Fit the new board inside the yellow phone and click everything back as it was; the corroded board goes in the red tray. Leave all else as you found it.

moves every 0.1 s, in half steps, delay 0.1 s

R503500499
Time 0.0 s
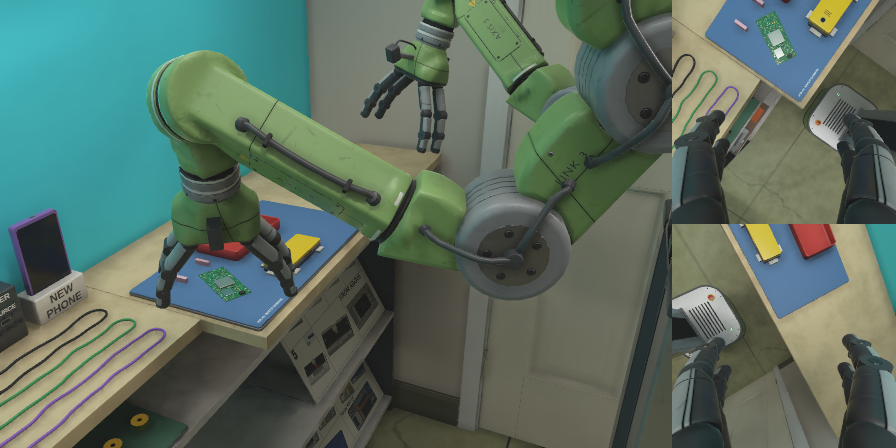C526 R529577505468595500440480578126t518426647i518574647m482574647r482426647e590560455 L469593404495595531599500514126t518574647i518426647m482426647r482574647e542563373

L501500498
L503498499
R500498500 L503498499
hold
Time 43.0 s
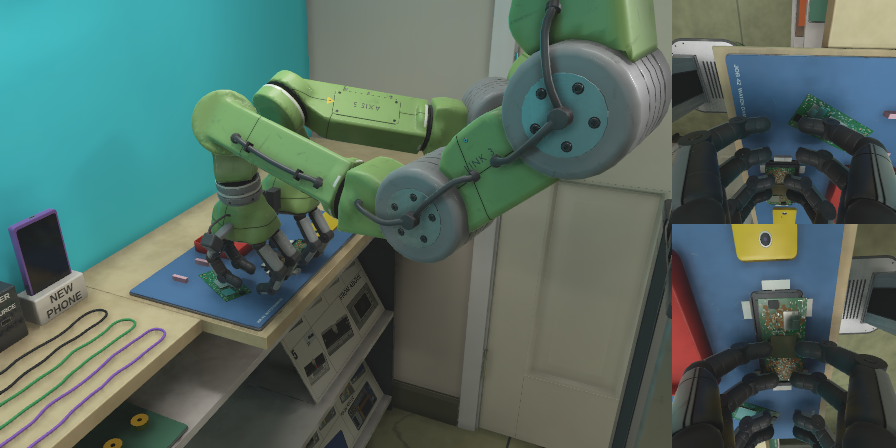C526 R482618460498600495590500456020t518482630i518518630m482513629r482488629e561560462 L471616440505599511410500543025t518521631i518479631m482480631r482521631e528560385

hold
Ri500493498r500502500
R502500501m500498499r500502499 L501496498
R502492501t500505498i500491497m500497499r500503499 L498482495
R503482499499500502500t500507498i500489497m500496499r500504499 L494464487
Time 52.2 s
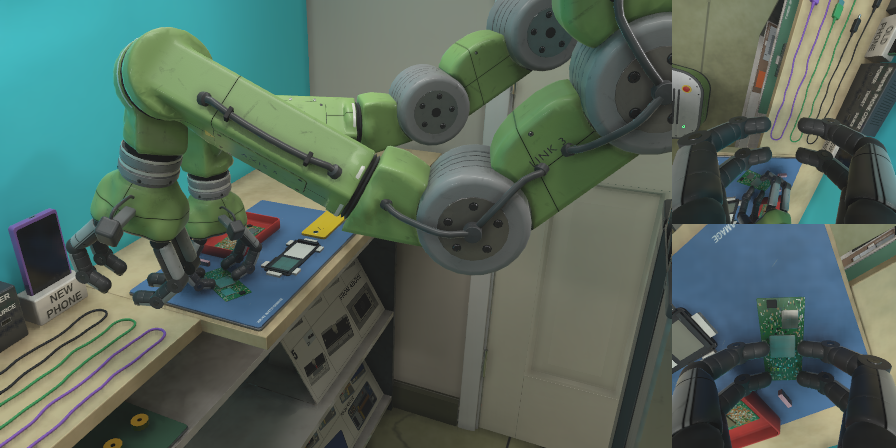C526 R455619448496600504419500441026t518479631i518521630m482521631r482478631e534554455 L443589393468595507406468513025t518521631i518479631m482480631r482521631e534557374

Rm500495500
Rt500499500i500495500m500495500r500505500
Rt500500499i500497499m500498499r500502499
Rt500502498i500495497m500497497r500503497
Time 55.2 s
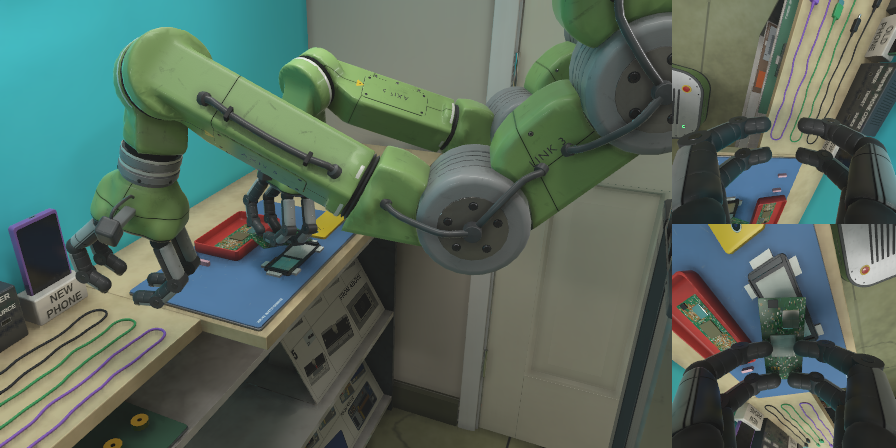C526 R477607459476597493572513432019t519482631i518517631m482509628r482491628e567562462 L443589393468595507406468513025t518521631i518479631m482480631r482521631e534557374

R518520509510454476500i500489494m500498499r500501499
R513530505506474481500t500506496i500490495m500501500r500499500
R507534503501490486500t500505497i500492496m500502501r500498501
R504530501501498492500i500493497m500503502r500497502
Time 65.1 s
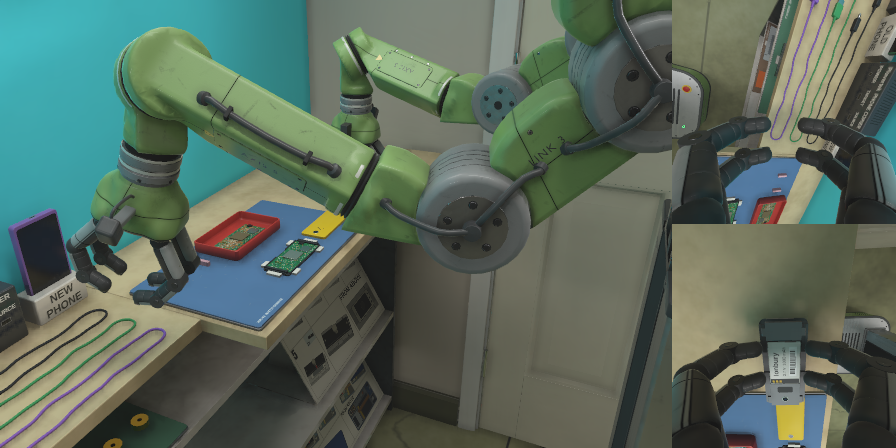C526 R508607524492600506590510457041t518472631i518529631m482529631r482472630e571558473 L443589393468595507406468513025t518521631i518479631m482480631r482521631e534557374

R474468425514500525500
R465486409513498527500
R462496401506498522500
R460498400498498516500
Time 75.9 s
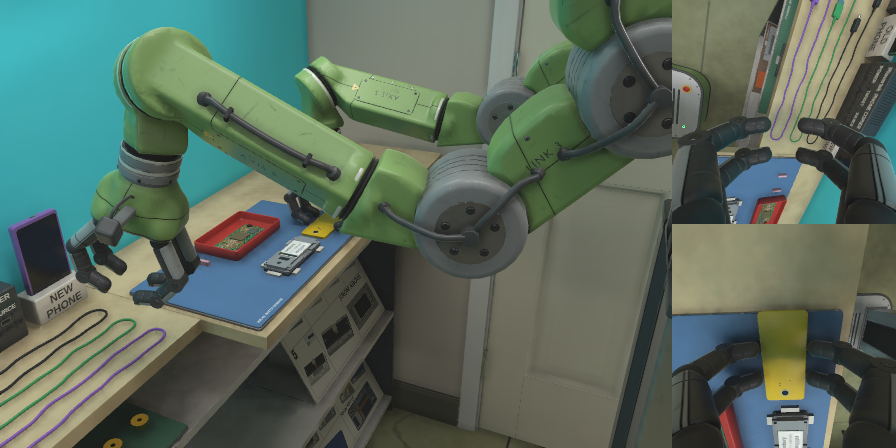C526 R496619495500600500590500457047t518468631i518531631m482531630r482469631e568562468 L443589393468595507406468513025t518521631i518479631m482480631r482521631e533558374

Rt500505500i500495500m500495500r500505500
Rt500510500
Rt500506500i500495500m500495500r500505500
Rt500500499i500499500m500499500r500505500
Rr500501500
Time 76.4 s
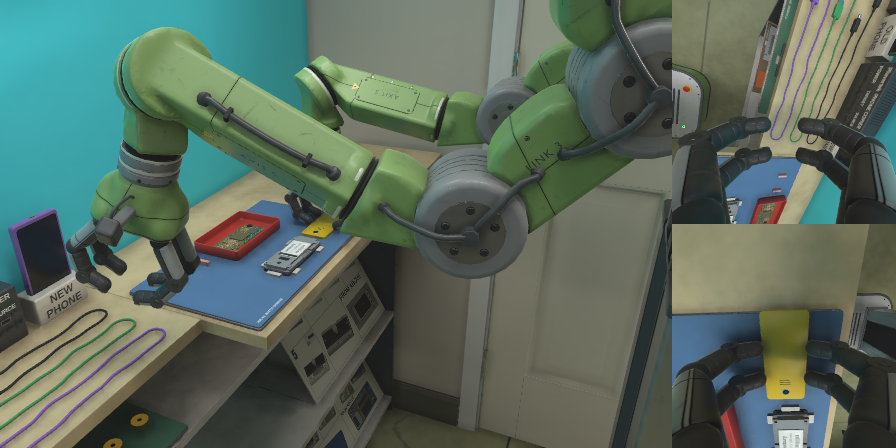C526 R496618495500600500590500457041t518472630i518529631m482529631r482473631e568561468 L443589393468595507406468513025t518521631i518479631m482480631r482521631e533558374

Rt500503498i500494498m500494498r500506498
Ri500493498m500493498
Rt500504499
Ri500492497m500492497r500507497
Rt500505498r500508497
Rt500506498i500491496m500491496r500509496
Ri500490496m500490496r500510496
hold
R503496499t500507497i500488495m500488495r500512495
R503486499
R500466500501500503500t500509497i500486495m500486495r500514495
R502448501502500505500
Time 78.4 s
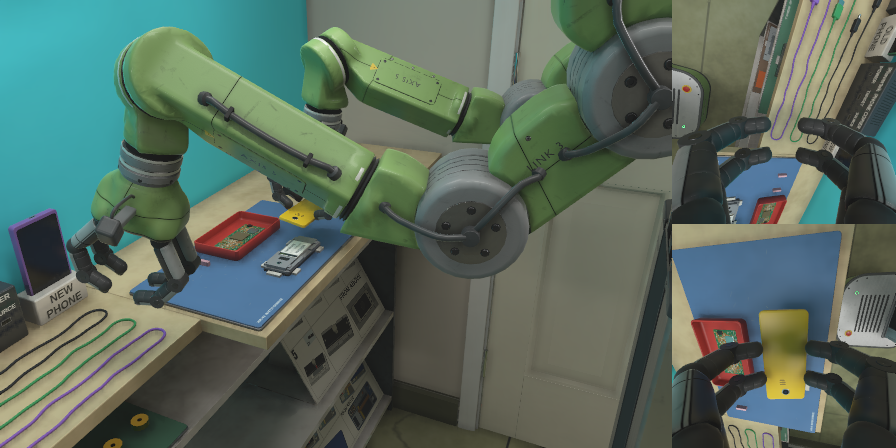C526 R487604473484599503589516457041t518472631i518529631m482529631r482473631e571561463 L443589393468595507406468513025t518521631i518479631m482480631r482521631e533558374

R474518442494500476500
R484536464497500480500
R494544483497500486500
R500536494
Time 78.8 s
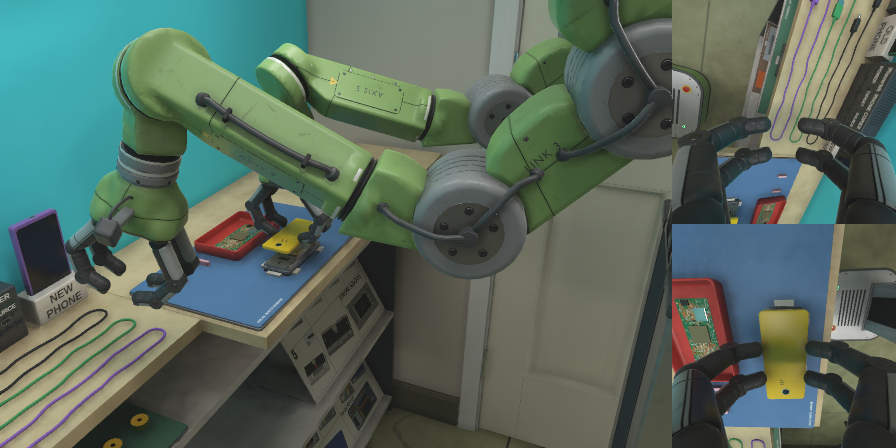C526 R483611464499600500590501457041t518472631i518529631m482529631r482473631e560559462 L443589393468595507406468513025t518521631i518479631m482480631r482521631e533558374

R502522501498500499500
R504510501
hold
hold
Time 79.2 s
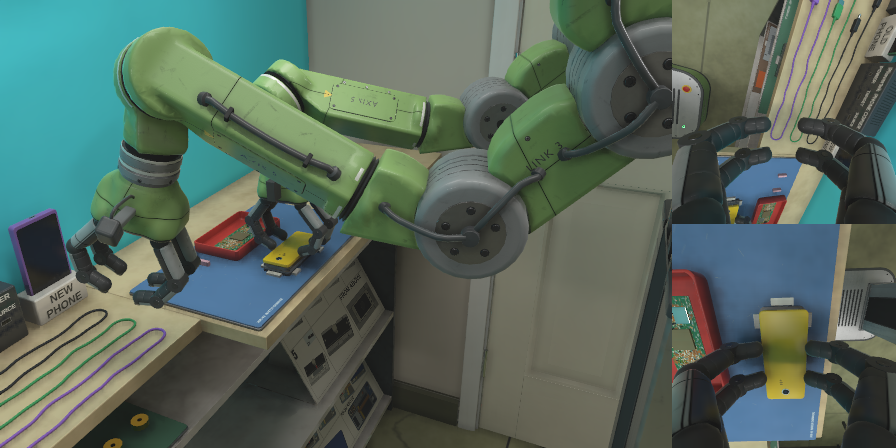C526 R483614464500600500590500457041t518472631i518529631m482529631r482473631e560560462 L443589393468595507406468513025t518521631i518479631m482480631r482521631e533558374

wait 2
R501502503500498500500
R500504504
R501504503
R502504501t500507497i500489496m500489496r500511495
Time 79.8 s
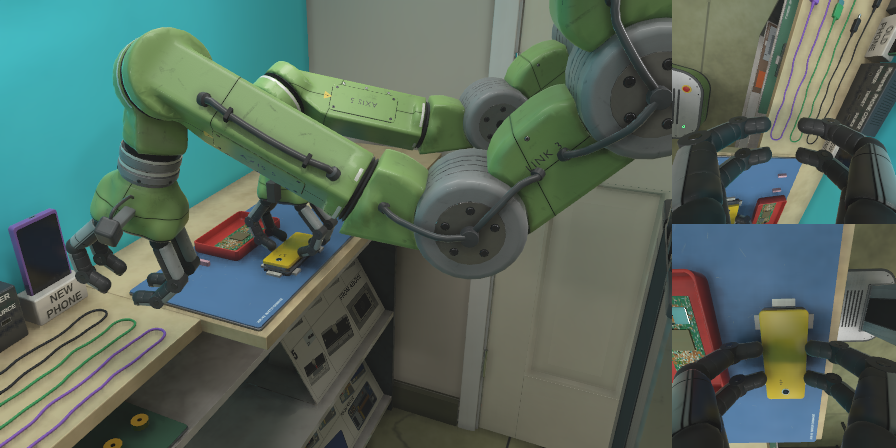C526 R483615464500600500591500458041t518472631i518529631m482529631r482473631e559560462 L443589393468595507406468513025t518521631i518479631m482480631r482521631e533558374

Rt500502499i500496499m500496499r500504499
Rt500499500i500501500m500501500r500499500
Rt500498500
Rt500497500i500503500m500503500r500497500
Rt500497500i500503500m500503500r500497500
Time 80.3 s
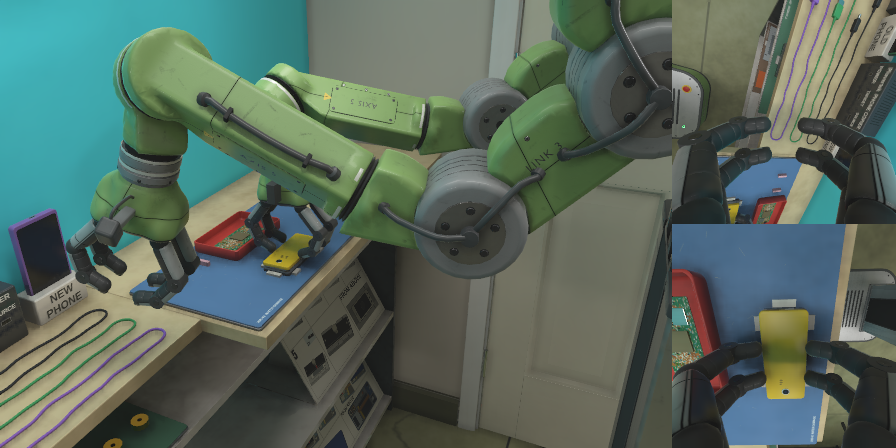C526 R483615464500600500591500458044t518470631i518530631m482530631r482472631e560561462 L443589393468595507406468513025t518521631i518479631m482480631r482521631e533558374

Rt500497501r500495501
Rr500497500
Rr500498500
R502496501
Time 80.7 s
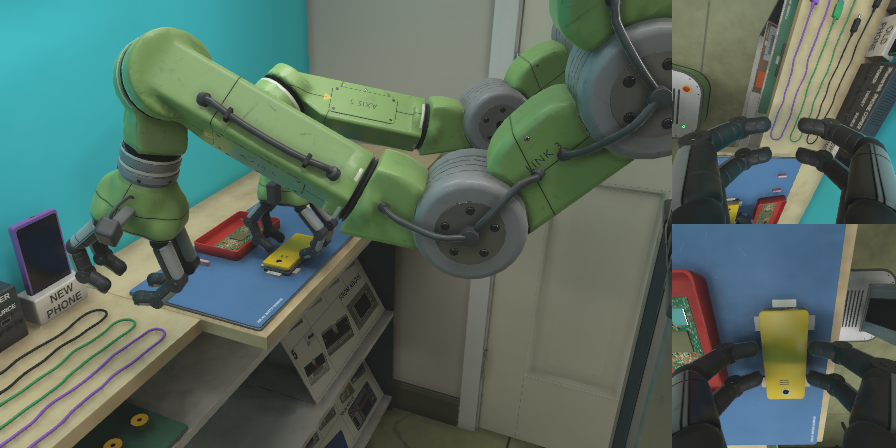C526 R483615464500600500591500458048t518467632i518532631m482532631r482468632e560561462 L443589393468595507406468513025t518521631i518479631m482480631r482521631e533558374

R502494501
R502490501
R501488498
R501490498
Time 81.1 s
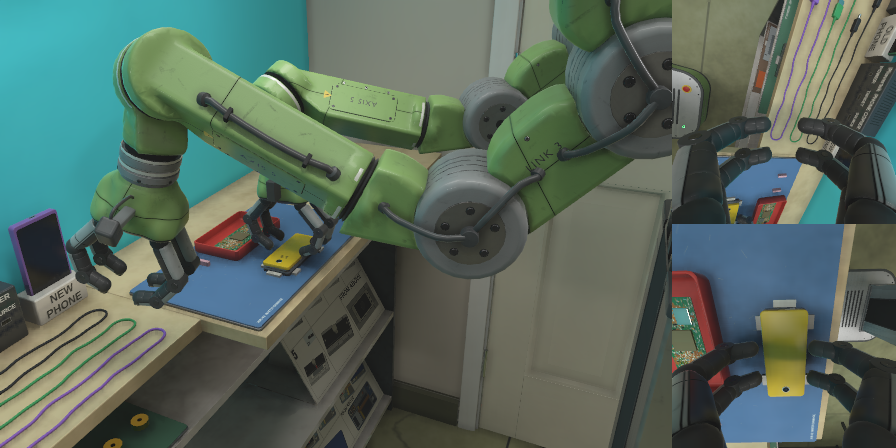C526 R482614464500600500591500458049t518467632i518532631m482532631r482468632e559560462 L443589393468595507406468513025t518521631i518479631m482480631r482521631e533558374

hold
hold
Rt500503499i500498500m500498500r500502499
Rt500508499i500492500m500492500r500508499
Rt500501500i500499500m500499500r500501500
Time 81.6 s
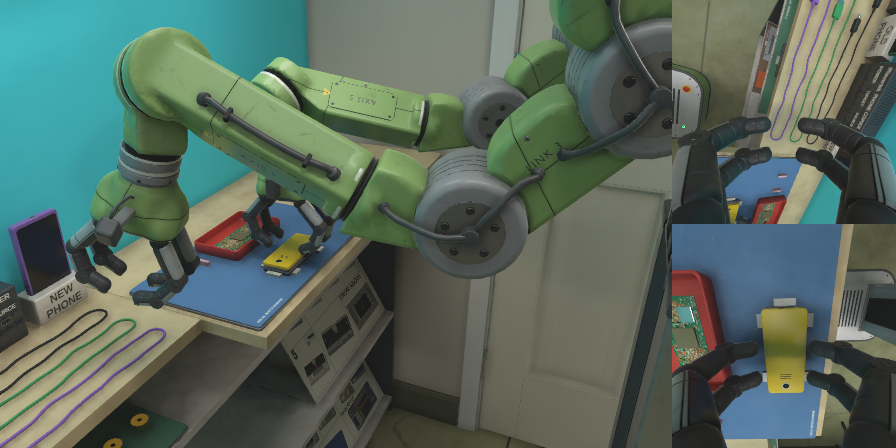C526 R482613464500600500591500458046t518469631i518531631m482531631r482469631e559560462 L443589393468595507406468513025t518521631i518479631m482480631r482521631e533558374

Rt500504499i500493498m500493498r500507498
Rt500505500i500496500m500496500r500504500
Ri500495500m500495500r500505500
Rt500503500r500503501
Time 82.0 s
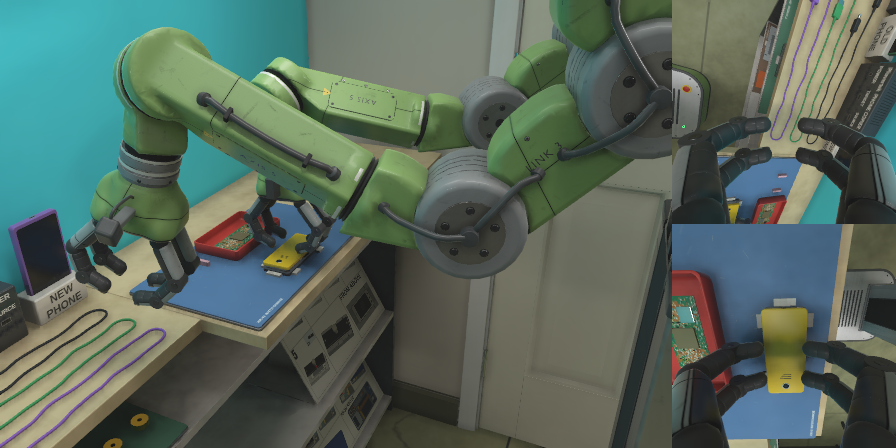C526 R482613464500600500591500458033t518476631i518524630m482524630r482475630e559560462 L443589393468595507406468513025t518521631i518479631m482480631r482521631e533558374

Rt500498499r500501499
Rt500501498i500494497m500494497r500506497
Rt500501500i500499500m500499500r500501500
Rt500502500i500497499m500497499r500502500
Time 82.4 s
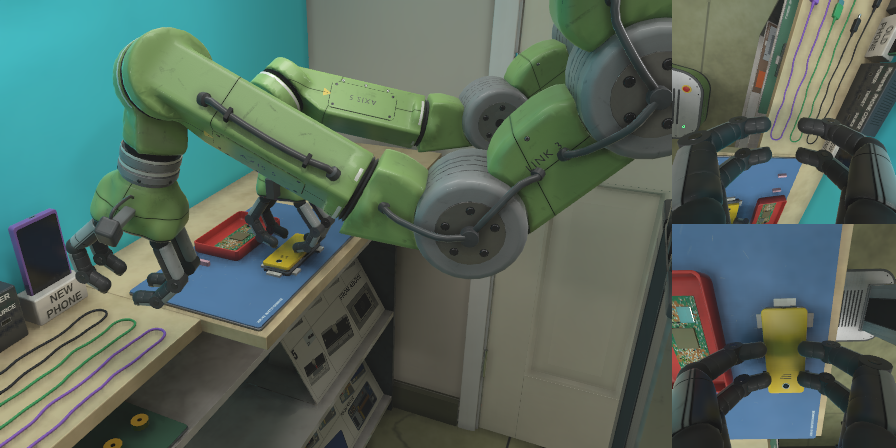C526 R482613464500600500591500458027t518477630i518520630m482520630r482479630e559560462 L443589393468595507406468513025t518521631i518479631m482480631r482521631e533558374

Rt500501501i500502502m500502502r500498502
Ri500502501m500502501r500499501
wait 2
R504502501
R504508500
R504510500500502500500
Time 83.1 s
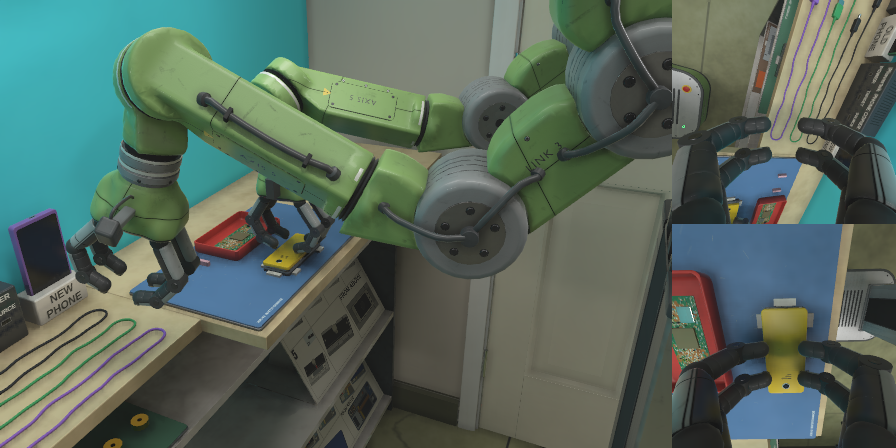C526 R483614464500600500591500458028t518478631i518522631m482522631r482479631e560560462 L443589393468595507406468513025t518521631i518479631m482480631r482521631e533558374

R503510499
R503514499
R504518500
R506520500
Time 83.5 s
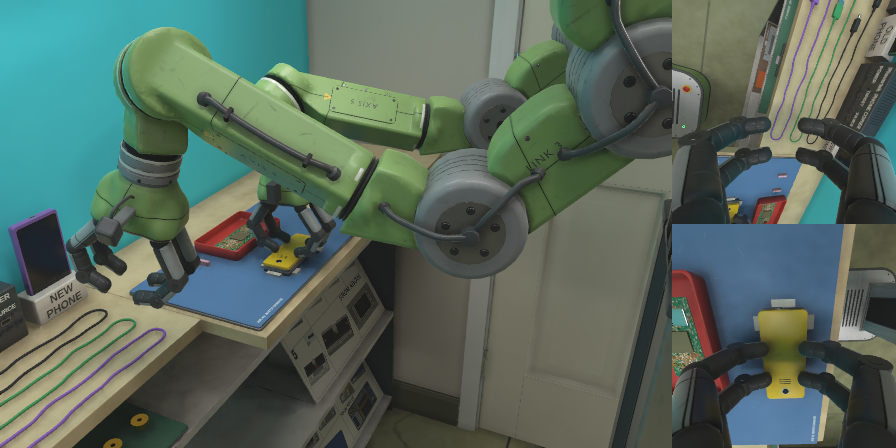C526 R483615464499600500590500457028t518478630i518522630m482522630r482479630e560561462 L443589393468595507406467513025t518521631i518479631m482480631r482521631e533558374

R506522500r500499501
hold
R506520500i500500502
R504506500m500500502
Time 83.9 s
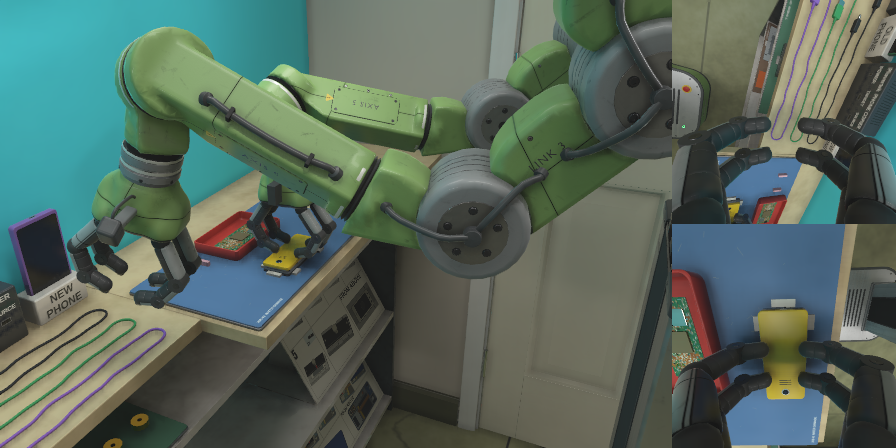C526 R483616464499600500590501457028t518478630i518522629m482522629r482479630e560561462 L444589393468595507406467513025t518521631i518479631m482480631r482521631e533558375

R503496499t500499502i500500503r500498502
R502490501m500500502
R502486501t500500501r500499501
R503486499t500501500i500499500m500500499
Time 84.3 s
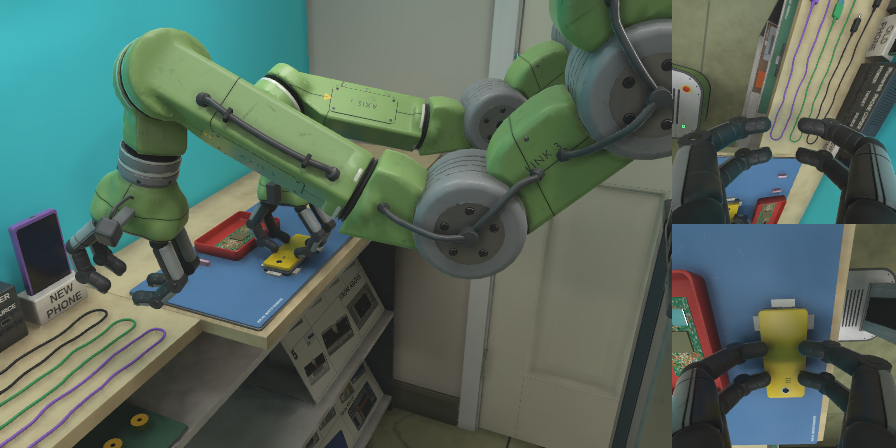C526 R483615464500600500590500457029t518477631i518522632m482522631r482477631e560560462 L443589393468595507406468513025t518521631i518479631m482480631r482521631e533558374

R503490499t500501499i500500499m500500499r500501499
Rt500500499
Ri500500499
hold
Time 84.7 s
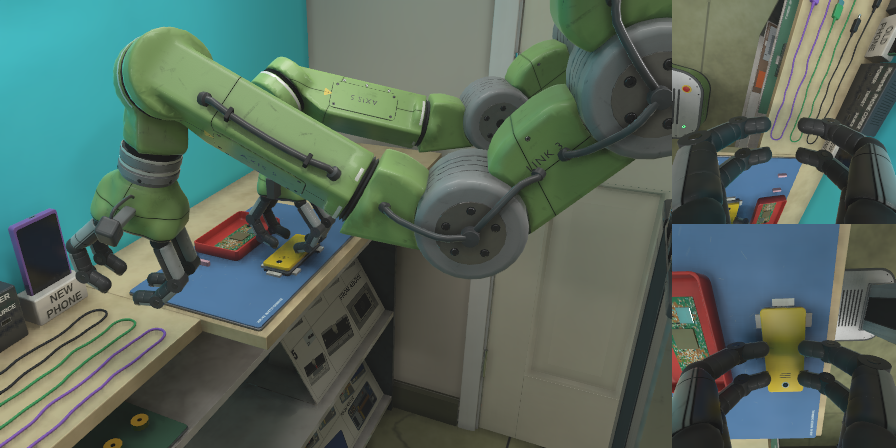C526 R483613464500600500590500457028t518478631i518522631m482522631r482478631e559560462 L443589393468595507406468513025t518521631i518479631m482480631r482521631e533558374

hold
hold
hold
R503484499t500494500i500506500m500506500r500494500
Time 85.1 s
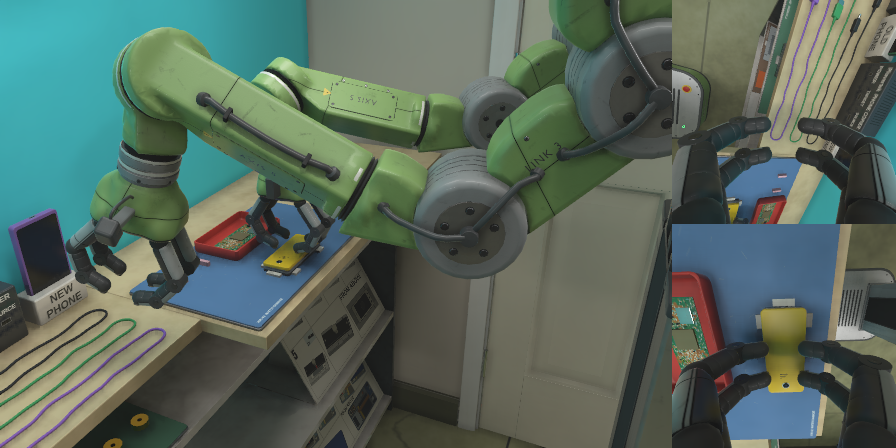C526 R483613464500600500590500457028t518478630i518522631m482522631r482478631e559560462 L443589393468595507406468513025t518521631i518479631m482480631r482521631e533558374

R504466501t500490501i500510500m500509500r500491500
R508446507501500503500m500508500
R516434515503500508500t500496500r500495500
R527430530503500519500
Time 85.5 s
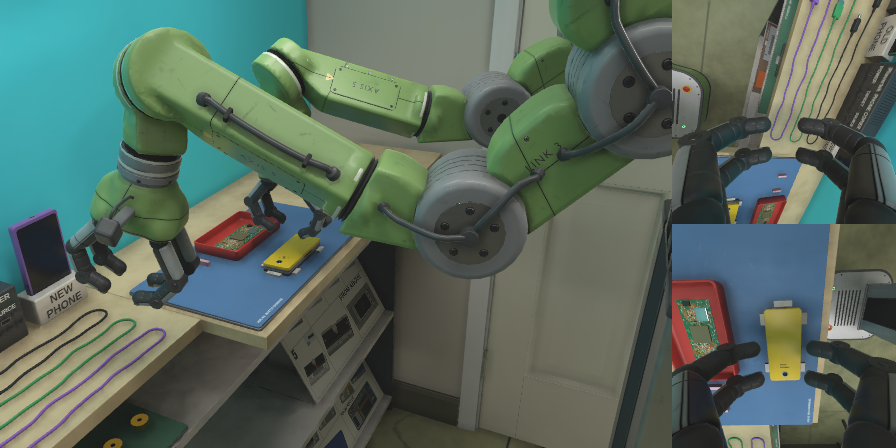C526 R484603466497600501590503457047t518468631i518531631m482531631r482469631e561557463 L443589393468595507406468513025t518521631i518479631m482480631r482521631e533558374

R540432544504500527500
R545436550506500528500
R542444547507500526500
R532460534505500519500
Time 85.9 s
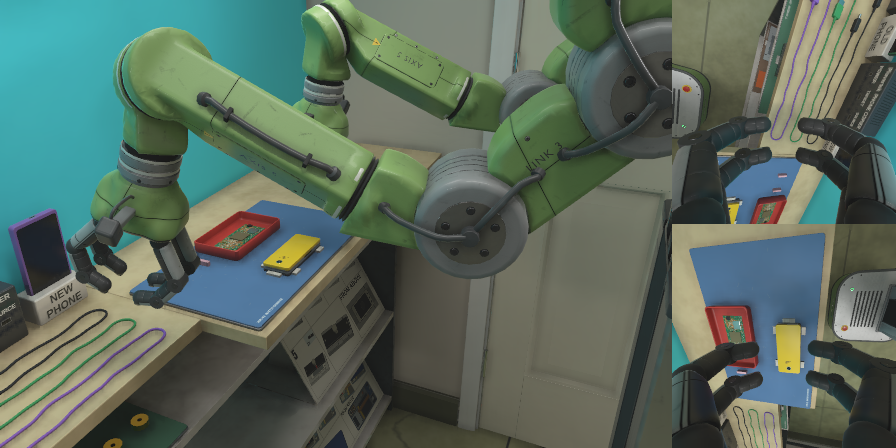C526 R492589476477597504588523457047t518468631i518532631m482531631r482468631e576559463 L443589393468595507406468513025t518521631i518479631m482480631r482521631e533558374

R519474523504500512500
R508486512
R503496503501500503500
hold
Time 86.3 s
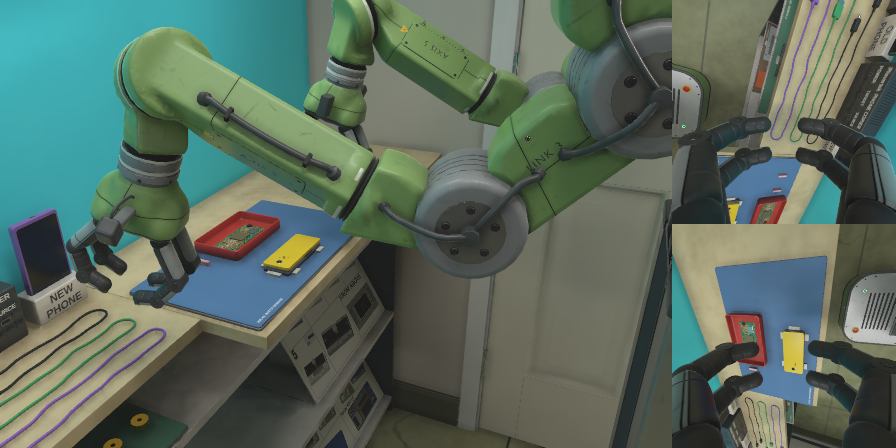C526 R494586479471595505586529458047t518468631i518532631m482531631r482468631e581559463 L443589393468595507406468513025t518521631i518479631m482480631r482521631e533558375

hold
hold
hold
hold
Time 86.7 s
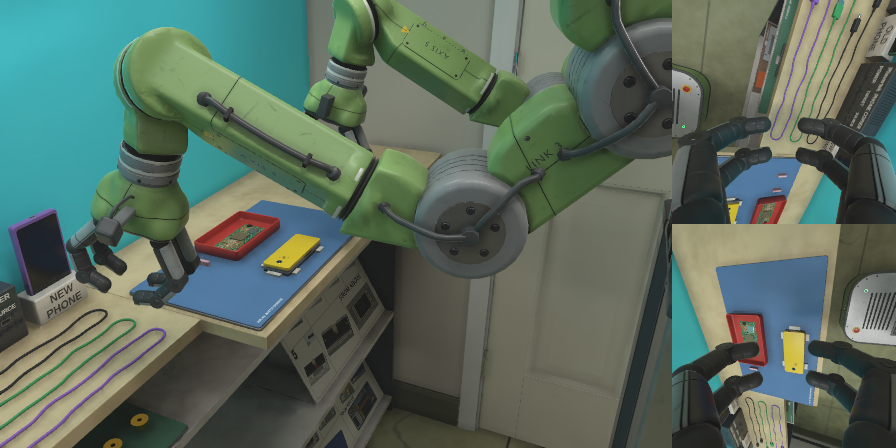C526 R494586479471595506586529458047t518468631i518532631m482531631r482468631e581559463 L443589393468595507406468513025t518521631i518479631m482480631r482521631e533558374

hold
hold
hold
hold
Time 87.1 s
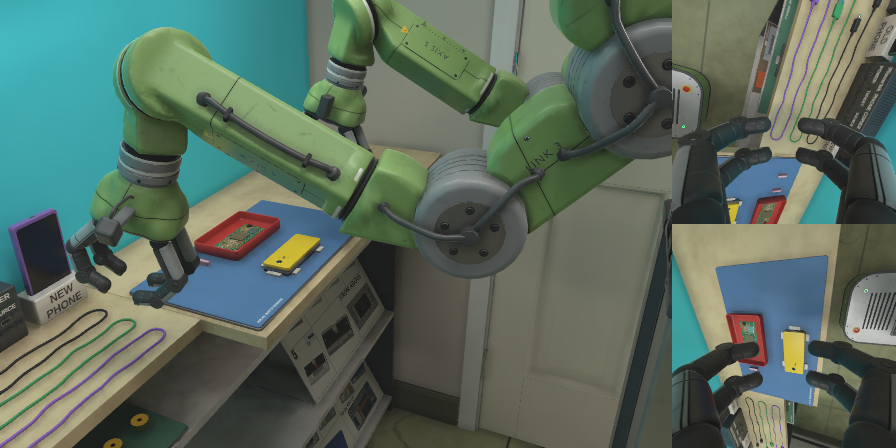C526 R494586479471595506586529458047t518468631i518532631m482531631r482468631e581559463 L443589393468595507406468513025t518521631i518479631m482480631r482521631e533558374

hold
hold
hold
hold
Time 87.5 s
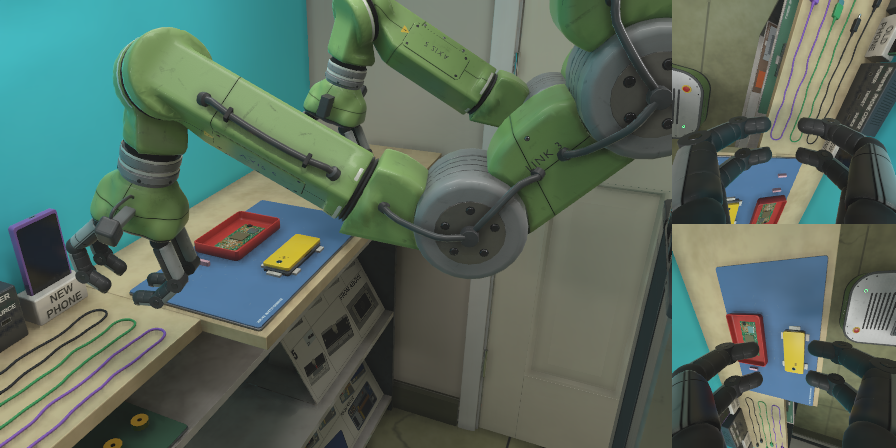C526 R494586479471595506586529458047t518468631i518532631m482531631r482468631e581559463 L443589393468595507406468513025t518521631i518479631m482480631r482521631e533558374

done
